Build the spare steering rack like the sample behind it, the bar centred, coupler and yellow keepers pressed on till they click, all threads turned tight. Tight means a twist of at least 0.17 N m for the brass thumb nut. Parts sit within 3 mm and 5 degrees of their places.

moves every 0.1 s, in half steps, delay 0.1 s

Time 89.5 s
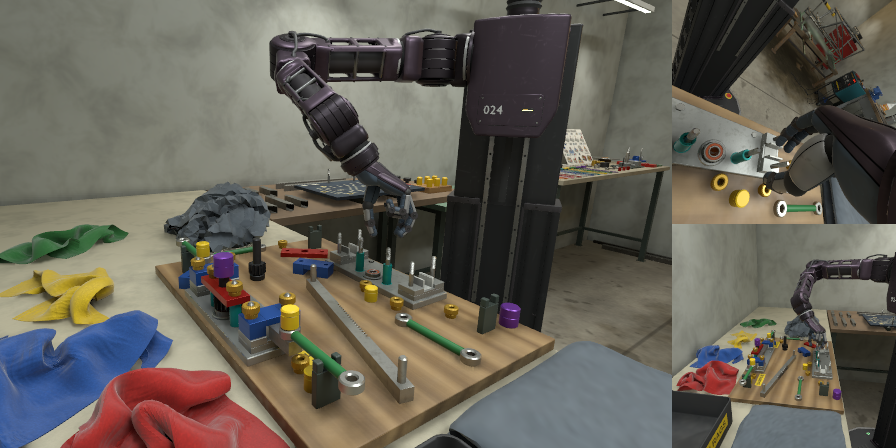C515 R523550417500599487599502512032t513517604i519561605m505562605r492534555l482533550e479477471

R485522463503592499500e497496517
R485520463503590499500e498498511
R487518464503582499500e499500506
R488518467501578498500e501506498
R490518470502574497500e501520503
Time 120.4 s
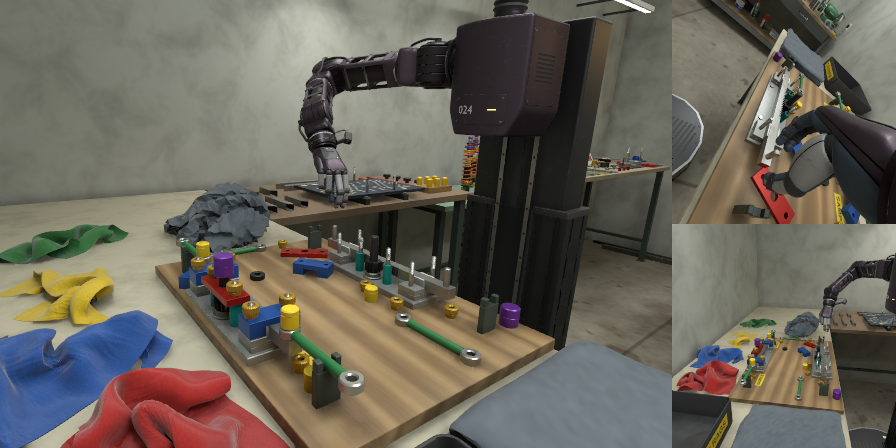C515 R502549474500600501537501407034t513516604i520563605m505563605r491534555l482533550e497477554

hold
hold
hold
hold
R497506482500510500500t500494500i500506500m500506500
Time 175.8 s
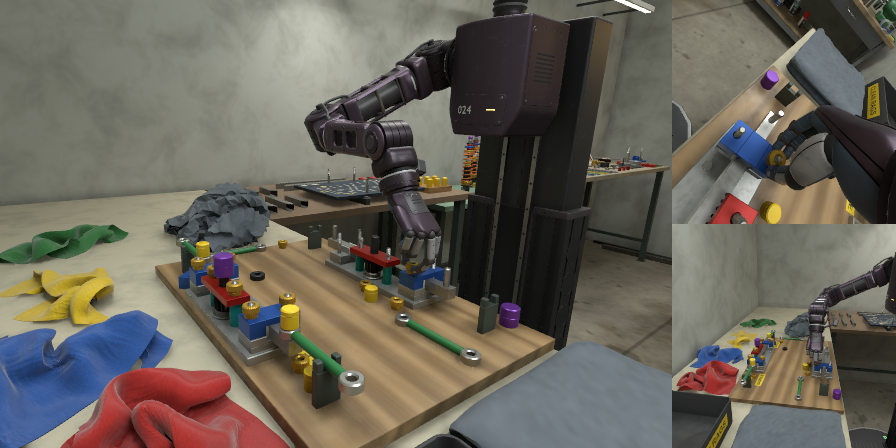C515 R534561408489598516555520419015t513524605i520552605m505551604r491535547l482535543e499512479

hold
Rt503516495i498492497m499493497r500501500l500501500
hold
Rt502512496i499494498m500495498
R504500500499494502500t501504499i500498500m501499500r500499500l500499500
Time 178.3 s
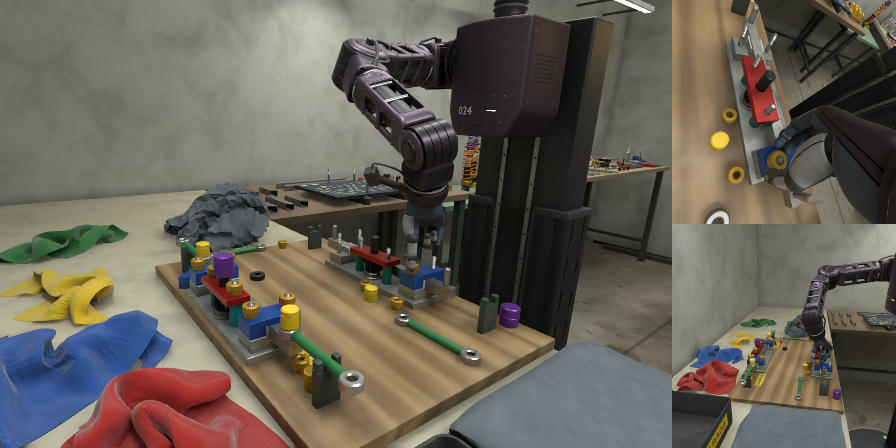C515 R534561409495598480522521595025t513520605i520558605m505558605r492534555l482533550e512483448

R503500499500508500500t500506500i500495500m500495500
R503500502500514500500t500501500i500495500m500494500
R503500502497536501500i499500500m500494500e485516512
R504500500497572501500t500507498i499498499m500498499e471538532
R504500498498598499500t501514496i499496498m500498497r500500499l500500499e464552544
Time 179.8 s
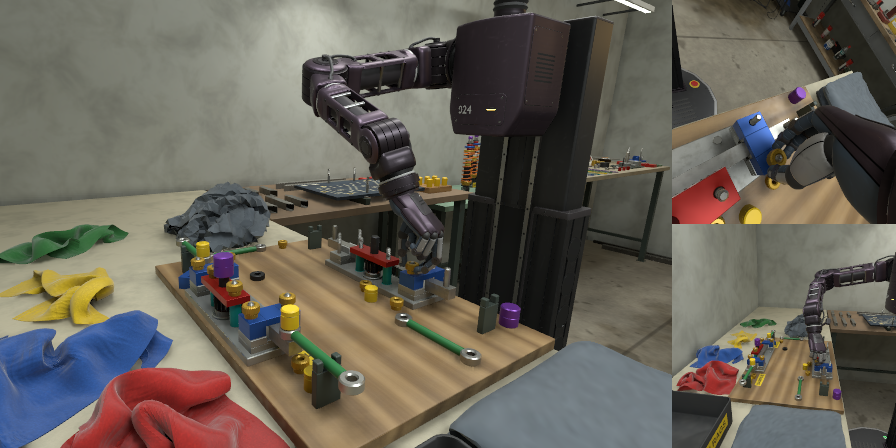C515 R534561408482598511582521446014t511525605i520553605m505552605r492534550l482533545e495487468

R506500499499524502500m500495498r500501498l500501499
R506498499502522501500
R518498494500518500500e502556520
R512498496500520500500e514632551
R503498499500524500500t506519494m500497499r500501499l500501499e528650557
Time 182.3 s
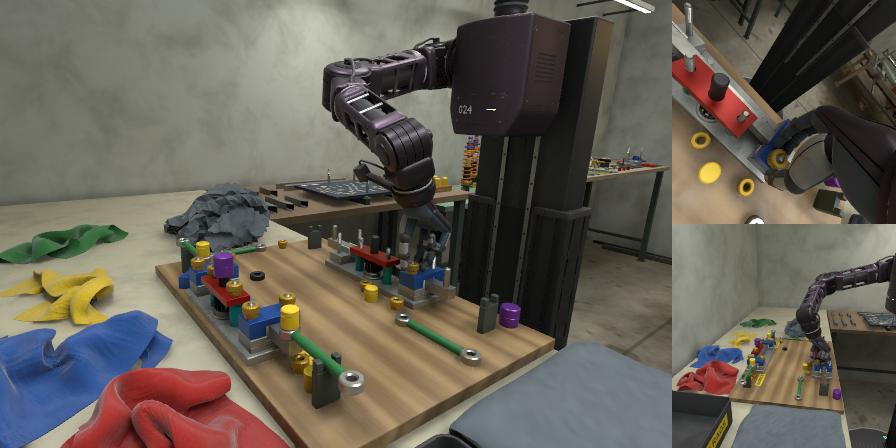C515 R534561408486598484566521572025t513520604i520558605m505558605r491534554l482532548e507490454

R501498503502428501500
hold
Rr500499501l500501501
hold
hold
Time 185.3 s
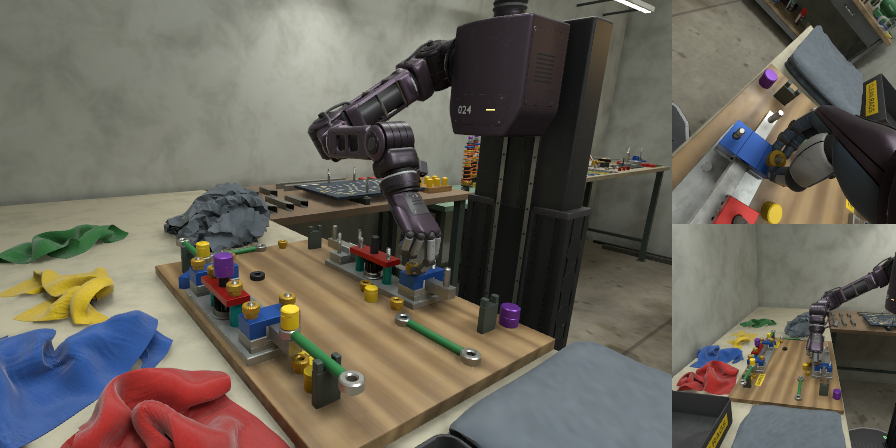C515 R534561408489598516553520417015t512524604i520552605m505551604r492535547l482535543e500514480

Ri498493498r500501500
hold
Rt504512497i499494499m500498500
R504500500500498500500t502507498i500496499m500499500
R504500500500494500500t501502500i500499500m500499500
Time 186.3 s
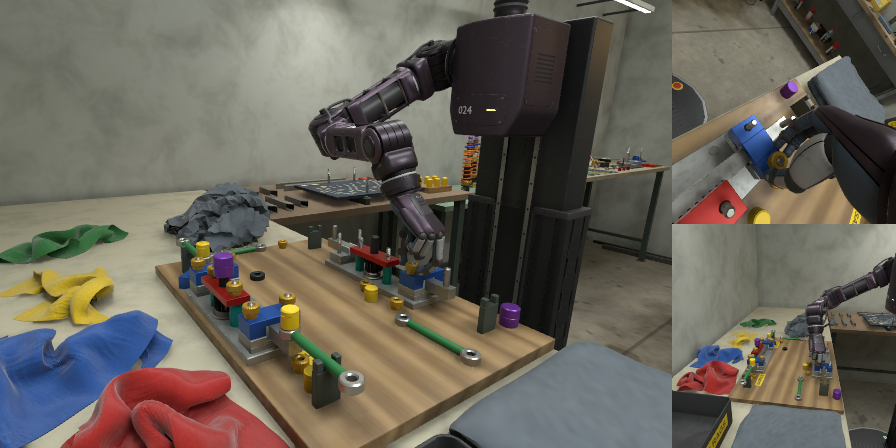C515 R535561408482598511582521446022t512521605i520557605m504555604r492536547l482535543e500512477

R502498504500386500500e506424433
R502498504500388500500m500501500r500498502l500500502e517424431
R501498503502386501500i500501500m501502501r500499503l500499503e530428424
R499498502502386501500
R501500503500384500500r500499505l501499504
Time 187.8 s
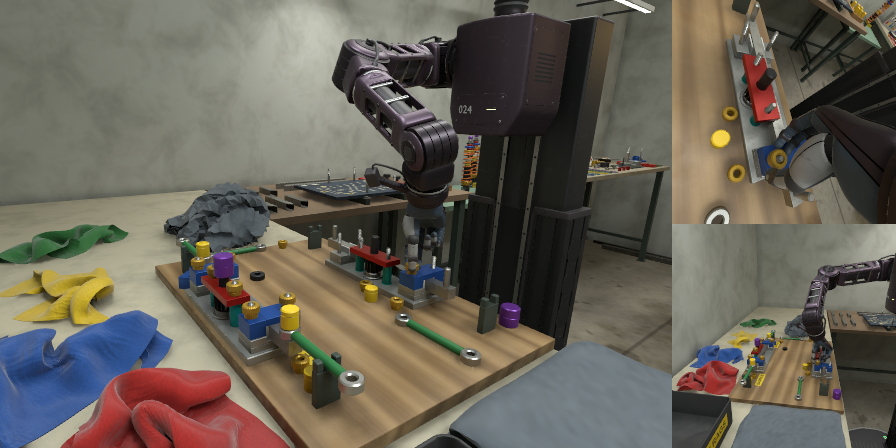C515 R534561408495598479522522595022t512522605i520556605m505557605r492533556l482533550e512483448

R502498501500510500500t500505500i500494500m500495500
R503498499500516500500t500499500i500499500m500495500
R504500500500544500500t500502499i499498499m500499500e485520517
R506500499500578500500t501508498i499496499m500498499r500500499l500500499e472544534
R504500498500602500500t502514496i499492498m500496497r500500497l500500498e464552548
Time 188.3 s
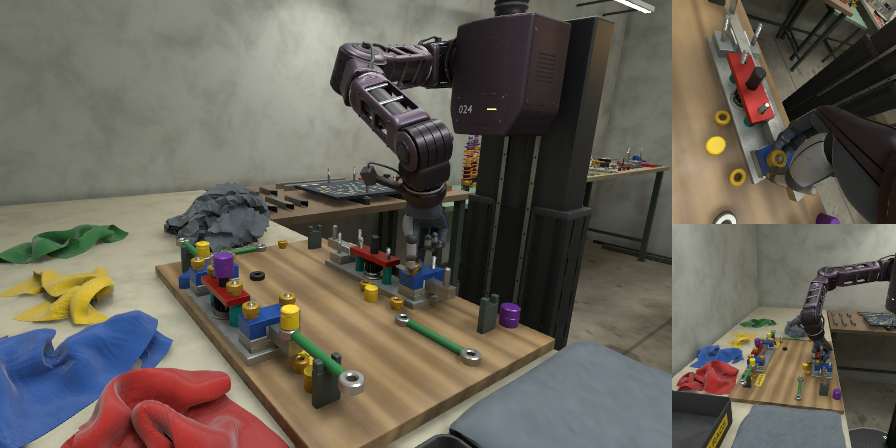C515 R534561409491598480542522588017t512523605i520553606m505553606r492533556l482533550e511484449

R502500497500610500500t503517495i499491497m500494497e463544550
R504500498499612502500i498491497l501500498
R502500497499612502500i498491497r500500498l501500498
R502498497500612500500r500500498
R502498497498610499500r500500498l500500498
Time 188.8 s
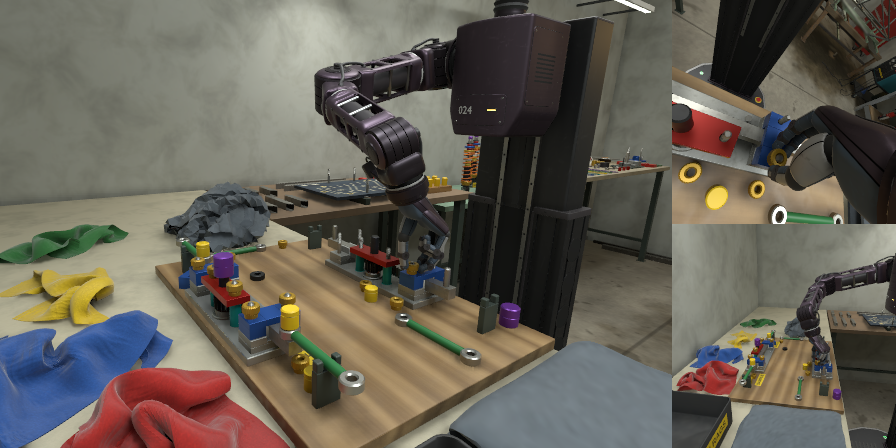C515 R534561408478597496596522519015t511525604i521553605m505553605r492533552l483533547e502492460

R501500498500610500500
R499500497500610500500r500500498l500500498
R501498498500588500500
R501498498498558499500
R503498499500536500500t504516495r499501498l500501499
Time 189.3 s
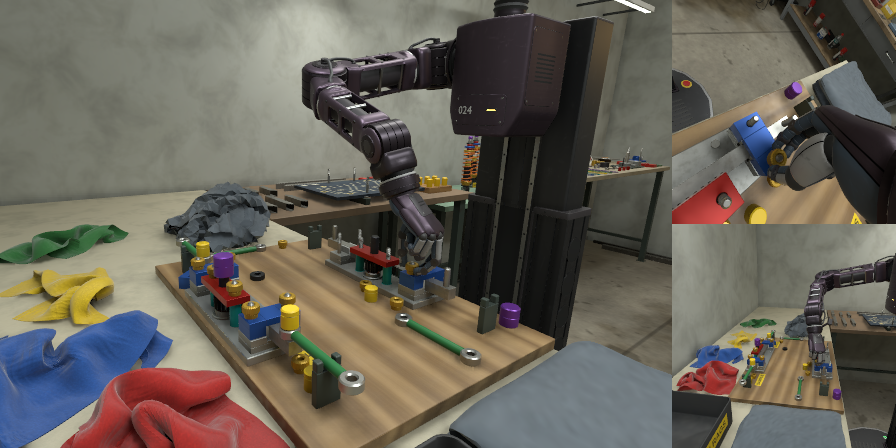C515 R534561408482598513577522441015t511525604i521553605m505553605r492533550l483533545e495489469

R503498499500528500500
R511498497500524500500e504556521
R508498498500524500500e517626548
R503498499500528500500r500501499l500501499e535648554
R500498500499530502500e551636543
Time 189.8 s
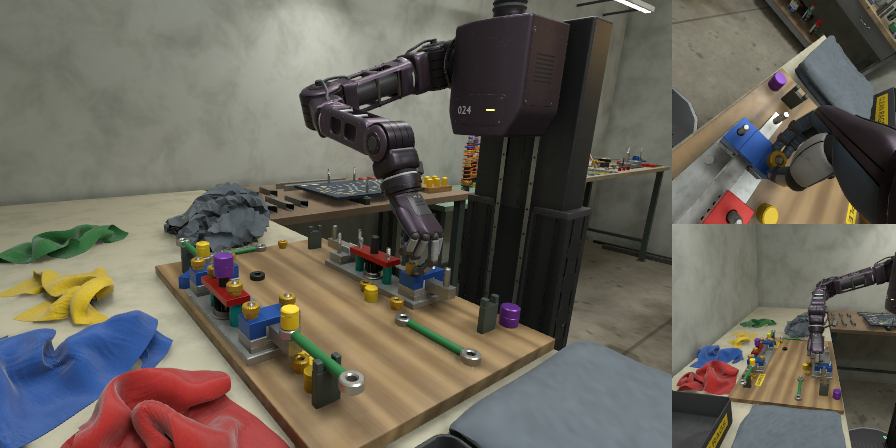C515 R534561408486598516562521424015t511524605i520551605m505552604r491534548l482534544e495499474

R500500500501524503500e549596528
R500500500
hold
hold
hold
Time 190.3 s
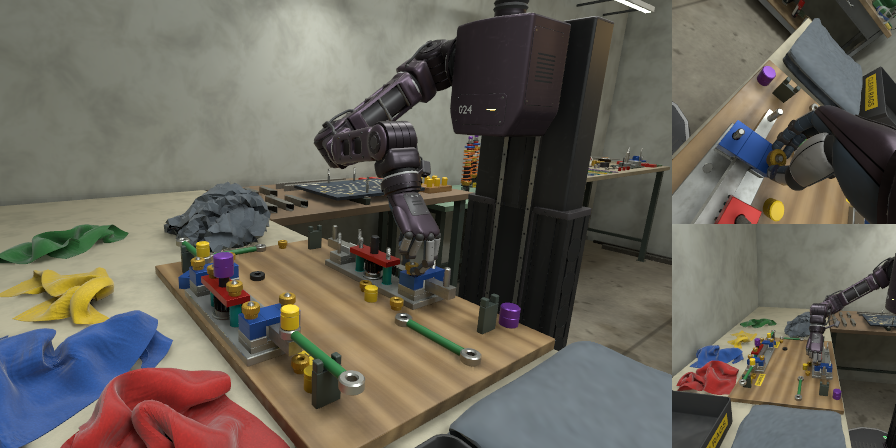C515 R534561408488598518551522417015t512525605i521552605m505552604r492535547l482535543e503518480

Rt502509498i499496499m500497499r500501500
Rt499500500i500499500m500499500r500500499
Rt500498500i500502500m500502500r500499500
Rt500496500i500504500m500504500r500499500
Rt501492500i500510500m500510500r500500501l500500501
Ri499509499r500500504l501498502
Rt500496500i499505500m500505501l500498504
Rl500499503
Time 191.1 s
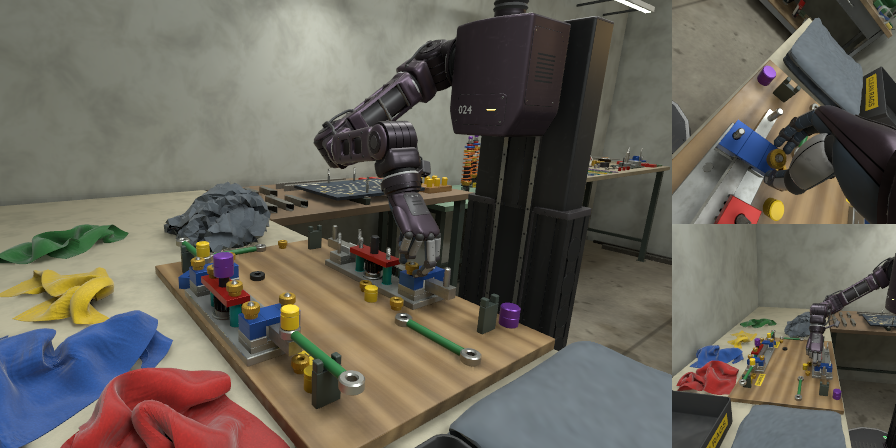C515 R534561408488598518551522417031t512517605i521561605m506561605r492534548l482534544e503518480

Rr500501503l500500502
Rr500500503l500500501
Rr500500503l500500501
Rl500500501
Rr500500502l500500501
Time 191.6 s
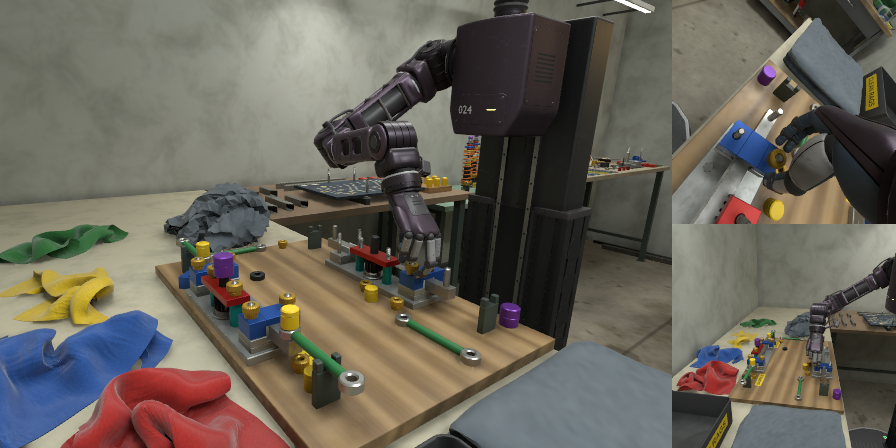C515 R534561408488598518551522417033t512516605i520562606m506562606r492534554l482533547e503518480

Rl501500501
Rl501500501
Rl500500501
R502492501l500500501e502496501
R502478501l500500501e502482501
R503460499e502466501
R503448499e500454500
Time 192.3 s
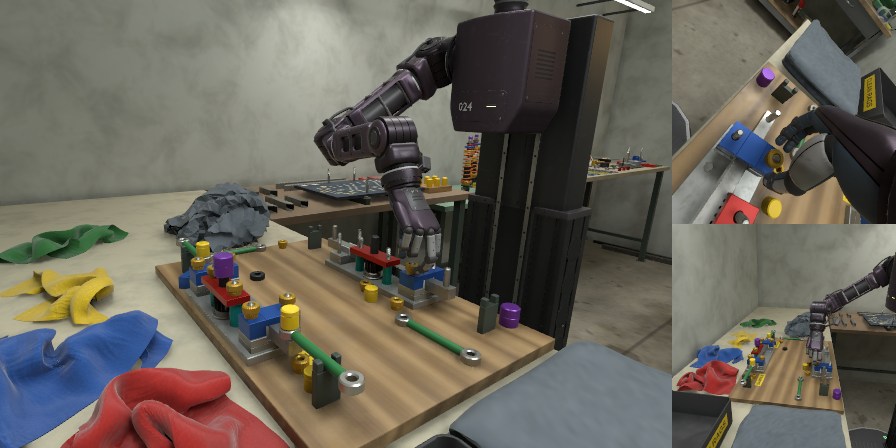C515 R534558408488598518551522417033t512516605i520562606m506562606r492534556l482533549e503517480

R503440499e498448499
R503446499e498450499
R503454499e500454500
R503456499e500456500
R503456499e500456500
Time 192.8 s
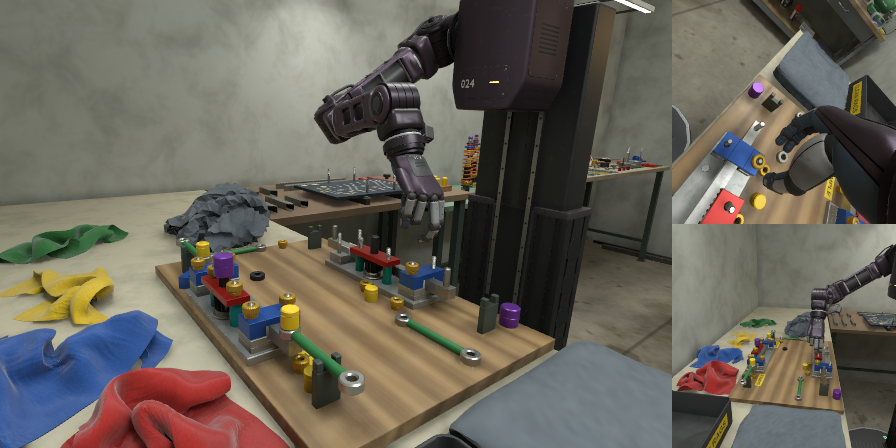C515 R534545408488598518551522417033t512516605i520562606m506562606r492534556l482533550e503505480

R503456499e500456500
R500456500e500456500
R500456500e499456502
R502464501e501460503
R503478499e503470502
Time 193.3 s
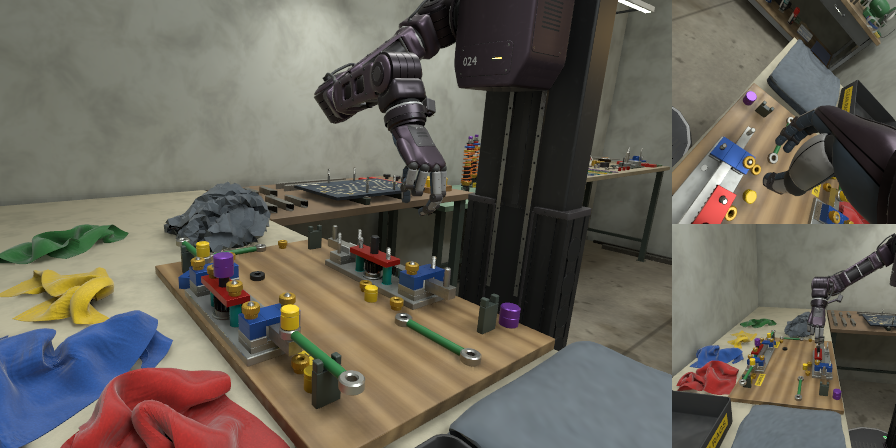C515 R534534408488598518551522417033t512516605i520562606m506562606r492534556l482533550e503494480

hold
hold
hold
hold
hold
hold
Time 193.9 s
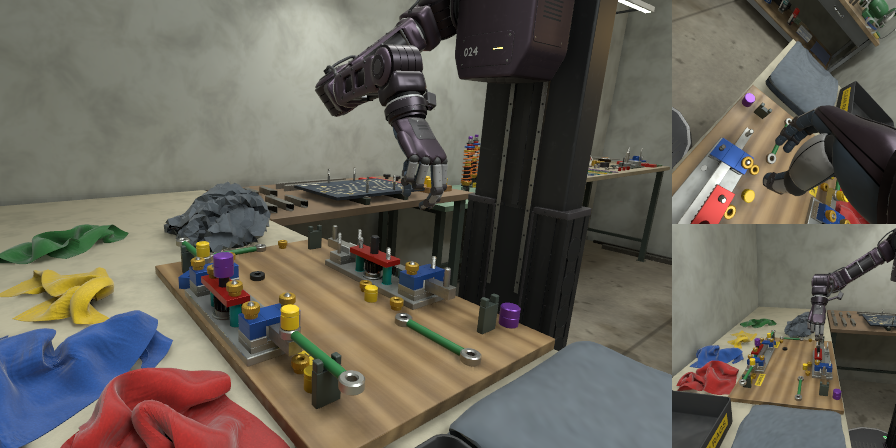C515 R534533408488598518551522417033t512516605i520562606m506562606r492534556l482533550e503491480

R507498500499496497500
R515496498497490493500
R527494498493484489500e497498501
R537490497489478484500e494494501
R544486497485470479500e493494503
R553480495481466474500e496494502
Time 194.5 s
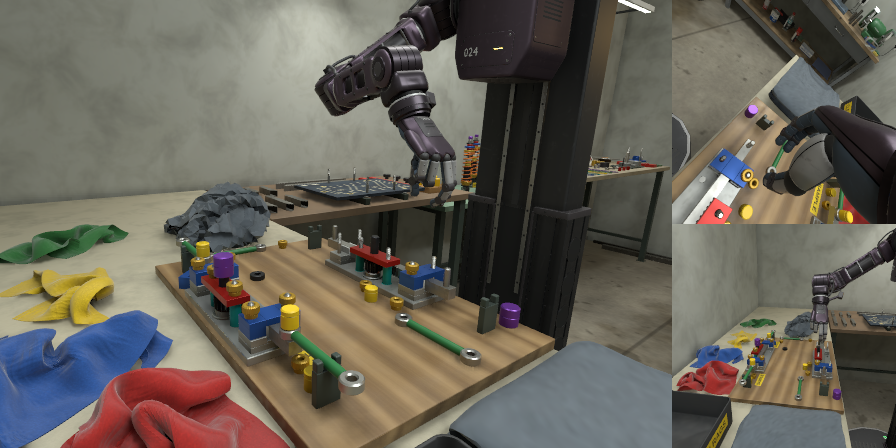C515 R538532407493599513560515422033t512516605i520562606m506562606r492534556l482533550e503490480

R559474492476464471500e494494501
R563466489469464467500e493494503
R564458488464468464500e492494505
R562446484457472462500e492492505
R553438479453480462500e492492505
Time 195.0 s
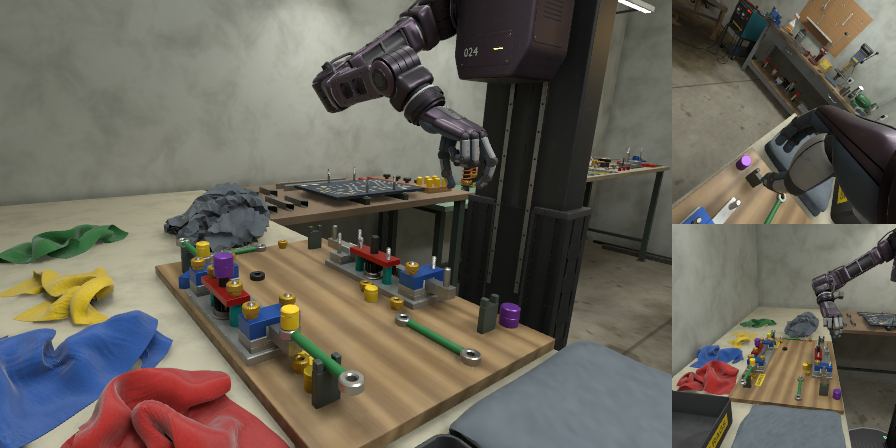C515 R553525405518598491580481444033t512516605i520562606m506562606r492534556l482533550e501489481

R541434471449490461500e491492506
R526432465449502464500e491492506
R508432456450514467500e491490506
R489440449455526475500e492490505
R467456442461540483500e491492506
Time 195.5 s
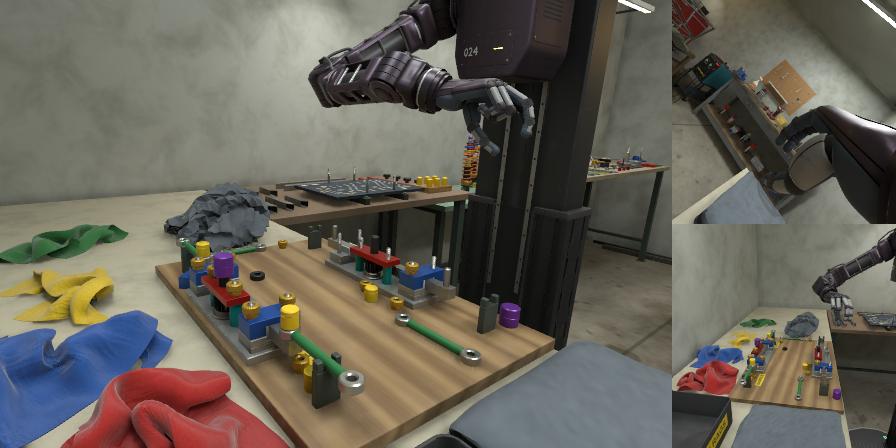C515 R562508396546577455571438466033t512516605i520562606m506562606r492534556l482533550e499486482

R448476443471550494500e491492506
R429498447483556504500e490490508
R417524456498556515500e491488506
R412552472513554524500e491490506
R412572491528550531500e491490506
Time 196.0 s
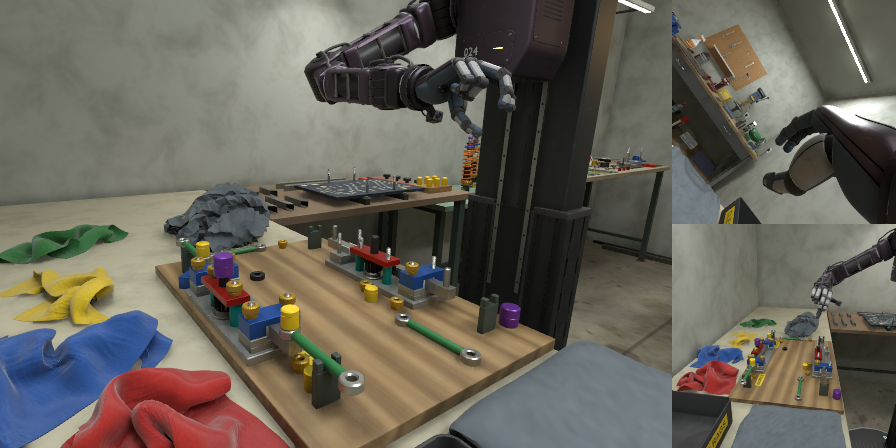C515 R547504382522563426553428455033t512516605i520562606m506562606r492534556l482533550e497483484

R417588513542542535500e491490506
R427592531551530536500e491486504
R441586543555518529500e492488502
R460574550556508520500e494488499
R474560550554500512500e497490498
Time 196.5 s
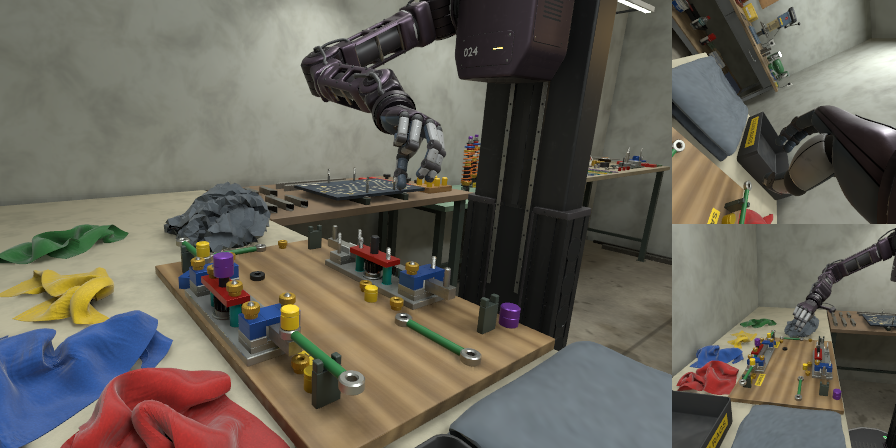C515 R526524386482585451549464420033t512516605i520562606m506562606r492534556l482533550e495481485

R488544547547496503500e498490492
R499528539541492495500e499492494
R509514531535492489500e500494493
R513504524528492484500e500494493
R516498517520492482500e500494493
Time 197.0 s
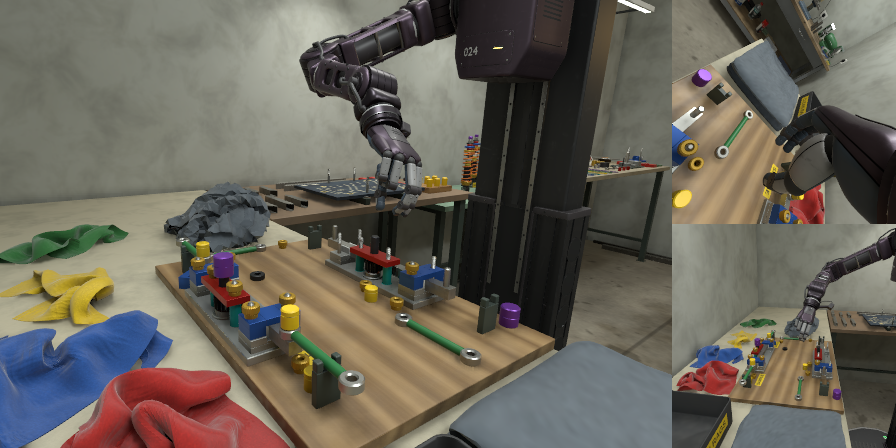C515 R523535398482597485553497415033t512516605i520562606m506562606r492534556l482533550e494479484

R517492510516492482500e500494493
R516488508512494484500e500496493
R516488505510494487500
R512490503507496488500
R509494501
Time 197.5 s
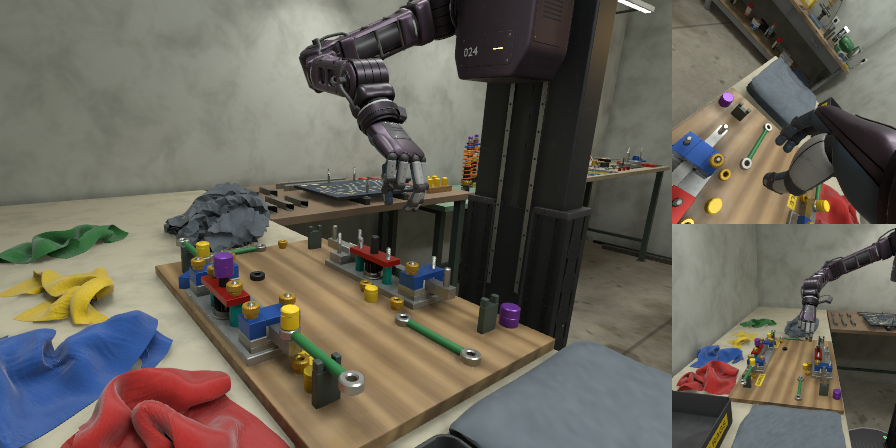C515 R526534402496600498558501418033t512516605i520562606m506562606r492534556l482533550e494478483

R506496501501500494500
hold
R502500501500500500500
R503500499
hold
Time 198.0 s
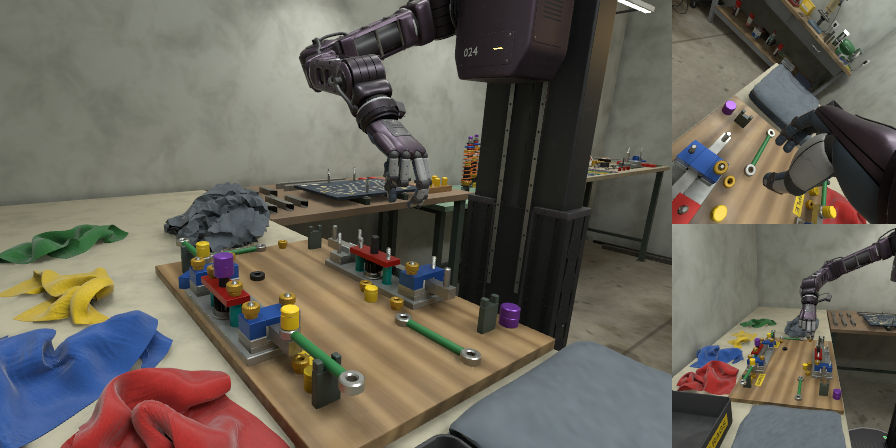C515 R527533402500600500559500419033t512516605i520562606m506562606r492534556l482533550e494478482

hold
R503498499
Re498504499
Re497508501
Re494512501
Re493512500
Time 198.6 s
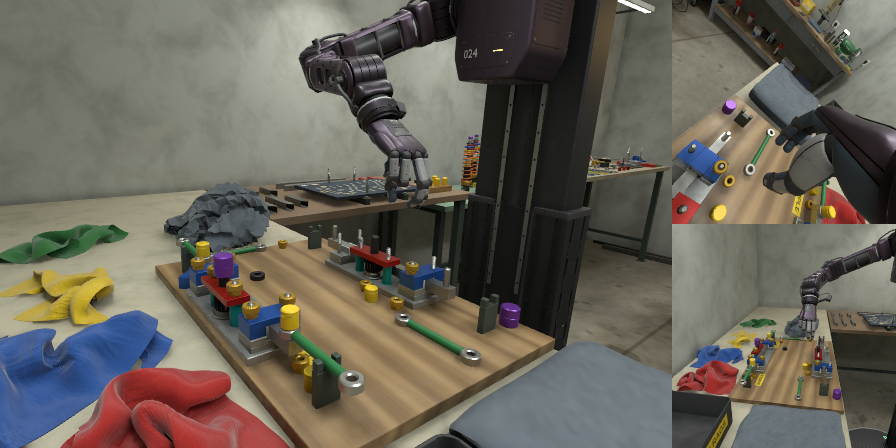C515 R528533402500600500559500419033t512516605i520562606m506562606r492534556l482533550e494478482

R503498499e491516499
R503496499e491518499
Re491520499
Re491520499
Re491520499
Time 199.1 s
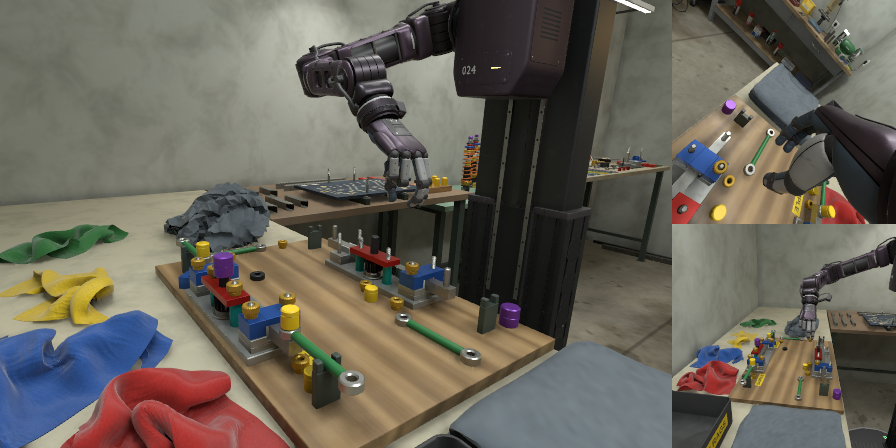C515 R527533402500600500559500419033t512516605i520562606m506562606r492534556l482533550e492482482

Re492520498
Re492520498
Re492520498
Re494520499
R503500499e497516498
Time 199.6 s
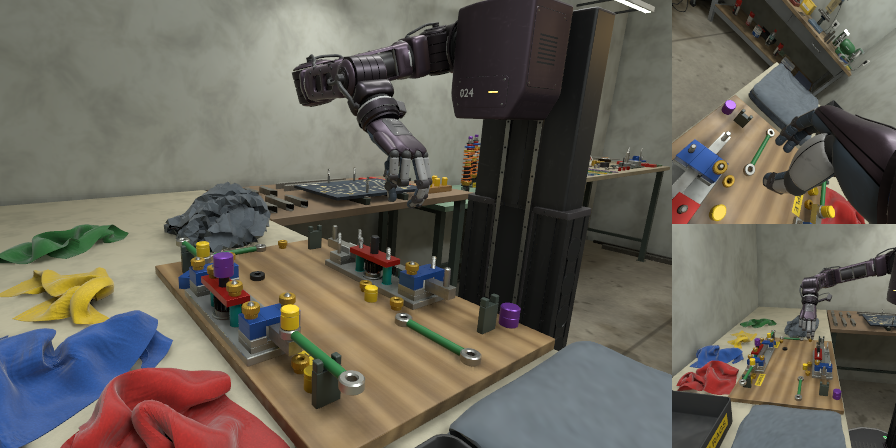C515 R528533402500600500559500419033t512516605i520562606m506562606r492534556l482533550e490487482

Re497514498
hold
Re498508499
hold
hold
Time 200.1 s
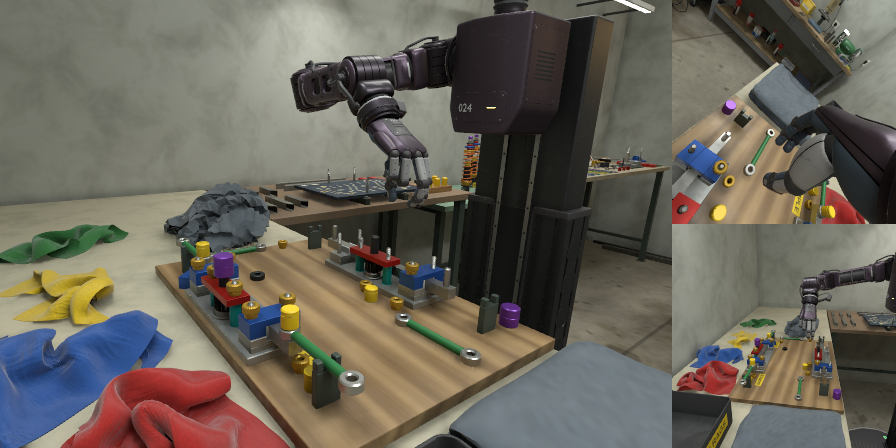C515 R528532402500600500559500419033t512516605i520562606m506562606r492534556l482533550e489490482

hold
hold
R503524499
R503548499
R503574499
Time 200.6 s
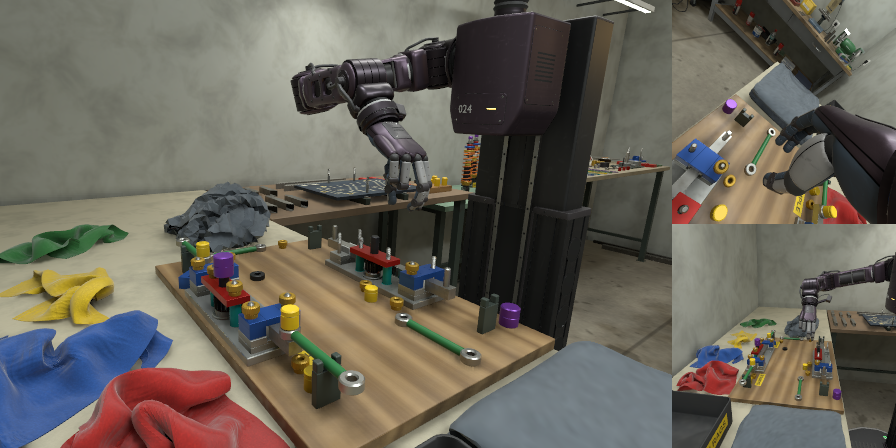C515 R528535402500600500558500419033t512516605i520562606m506562606r492534556l482533550e489491482

R503584499
R503588499500498500500
R502586501
R502586501500500500500
R503582499
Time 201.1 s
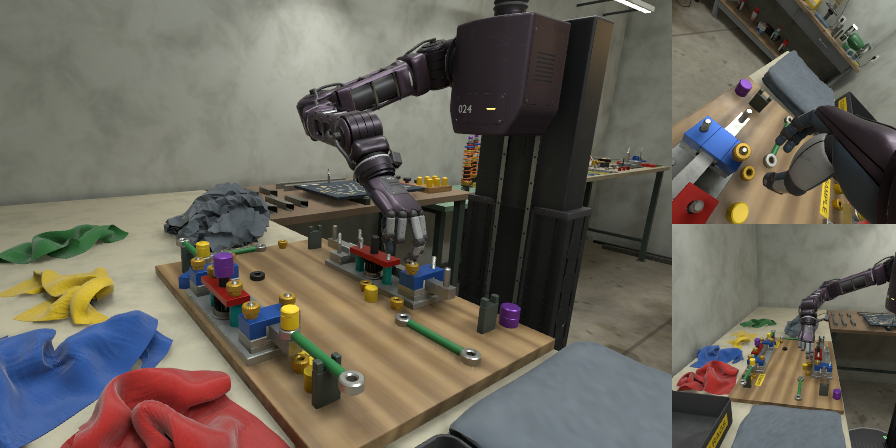C515 R528556402500600500559500419033t512516605i520562606m506562606r492534556l482533550e493503482

R503574499e518532497
R503558499
R501532498
R502514501
hold
